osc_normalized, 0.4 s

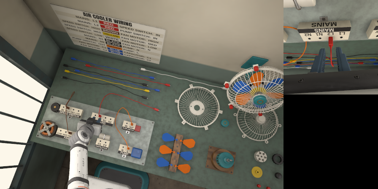R 479 160 100, 55 -1 -84, -3 100 -3, 22. Base. Camera 359 -116 1255, 26 6 -96, 24 -97 0

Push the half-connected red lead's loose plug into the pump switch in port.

[0.014, -0.057, 0.274, -0.312, -0.057, 0.295, 0.60, 0.000, 0.000, 0.000]
